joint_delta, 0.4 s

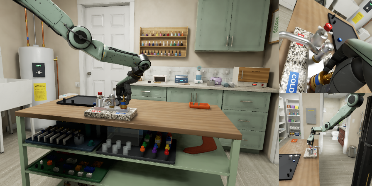R joints 45 43 36 33 -97 -118, 549 -326 913, 1 0 -100, 31 95 0, 17, tips 20 30 149, 20 81 151, 8 53 90, -13 48 79. Torso joints 796. Base. Camera -402 -769 1143, 93 34 -17, 34 -94 2

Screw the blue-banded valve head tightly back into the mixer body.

R509459577519507575483t503531489i505468488m500501493r500501494 B500500500
